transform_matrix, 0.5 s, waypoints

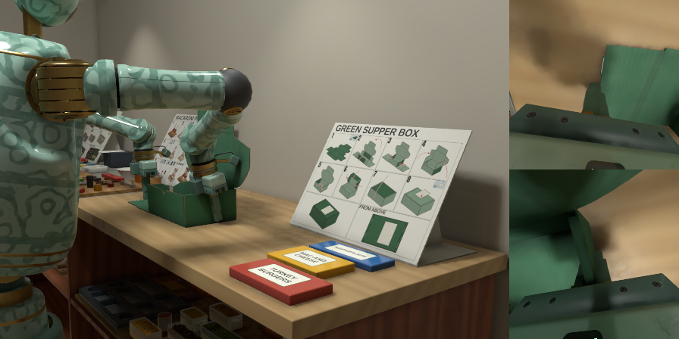R 515 -81 20, 24 -2 -97, -5 -100 1, 9. L 516 324 13, 5 -1 -100, -14 -99 0, 0. Base. Camera -250 -1223 327, 61 78 -13, 79 -62 0
right matrix: 0.969 -0.046 0.241 0.515 -0.043 -0.999 -0.018 -0.081 0.242 0.007 -0.970 0.020; gripper: 0.009
left matrix: 0.988 -0.144 0.047 0.516 -0.144 -0.990 -0.011 0.324 0.049 0.004 -0.999 0.013; gripper: 0.000
base: 0.000 0.000 0.000

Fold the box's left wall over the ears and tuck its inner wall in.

right matrix: 0.968 -0.048 0.248 0.516 -0.045 -0.999 -0.020 -0.081 0.248 0.008 -0.969 0.013; gripper: 0.000
left matrix: 0.959 0.013 0.284 0.512 0.139 -0.893 -0.428 0.318 0.248 0.450 -0.858 0.024
